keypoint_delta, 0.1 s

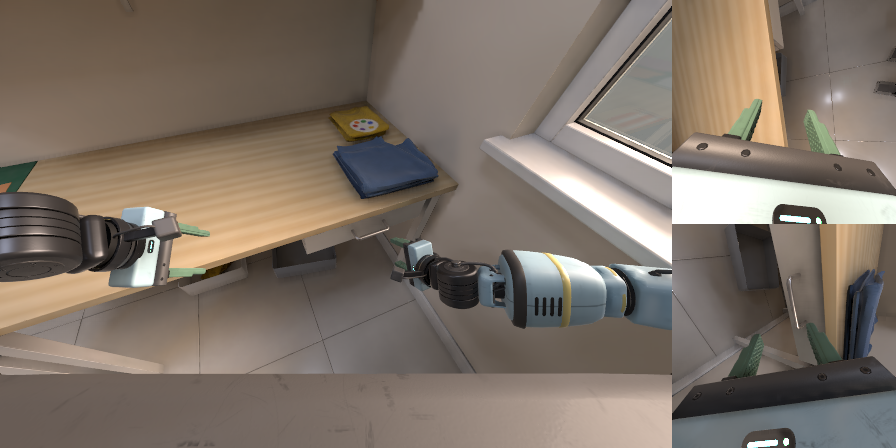R 172 539 327, -29 64 72, -24 -77 59, 61. L -260 365 223, 24 86 44, -1 46 -89, 60. Base. Head 0 52. Camera 1303, 0 78 62, 100 0 0

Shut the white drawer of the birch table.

done
